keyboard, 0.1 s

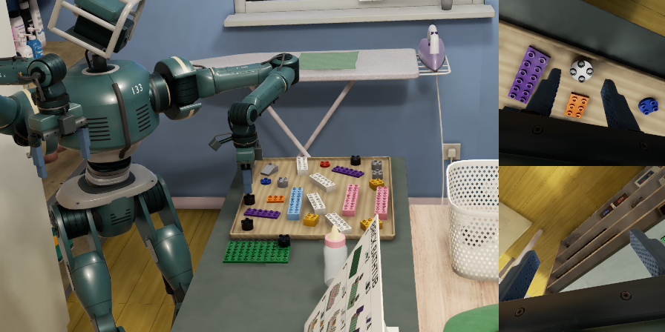R -451 620 1513, 0 100 -1, 62 1 78, 110. L -67 881 1900, 0 100 0, 3 0 100, 50. Base. Camera 945, -3 40 92, 100 7 0

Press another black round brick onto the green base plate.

-
